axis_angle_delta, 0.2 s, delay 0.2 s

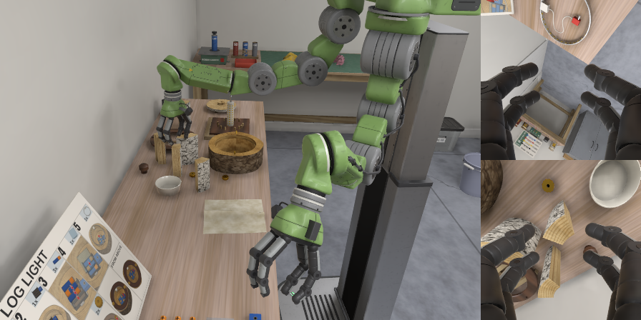R 635 -204 158, 0 0 -100, 69 73 0, 55, tips 18 -36 146, 18 35 146, -18 35 147, -18 -35 147. L 407 620 252, 36 46 -81, -87 -14 -47, 51, tips 18 33 147, 18 -33 147, -18 -33 147, -18 33 147. Base. Camera 530 1109 779, -9 -87 -48, -100 9 3

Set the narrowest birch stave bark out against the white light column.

right position: 0.1 -0.1 -0.8; rotation: 0.68 -0.11 0.72 0.7; gripper: 5.5; thumb: 0.0 0.0 0.0; index: 0.0 0.0 0.0; middle: 0.0 0.0 0.0; ring: 0.0 0.0 0.0
left position: 0.0 0.0 0.0; rotation: 0.95 -0.30 0.02 0.1; gripper: 5.1; thumb: 0.0 0.0 0.0; index: 0.0 0.0 0.0; middle: 0.0 0.0 0.0; ring: 0.0 0.0 0.0
base: 0.0 0.0 0.0
